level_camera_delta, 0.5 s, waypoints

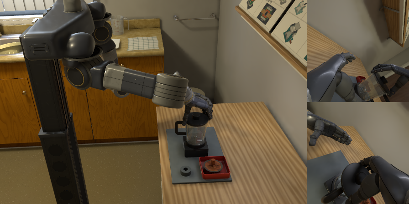R 152 753 1150, -1 100 0, 87 1 48, 96, tips 14 -11 123, 21 104 125, 4 101 126, -13 99 122, -27 96 107. L 168 777 1301, -8 0 -100, -100 0 8, 96, tips 15 25 116, 21 -119 116, 4 -119 117, -13 -120 114, -28 -116 93. Base. Camera 929, -2 50 87, 100 4 0

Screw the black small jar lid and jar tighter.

R504503502499600499487t504536504i498480504m500488500r500497501l499502499 L501500501500500500500t500500500i500500500m500500500r500500500l500500500 B500500500
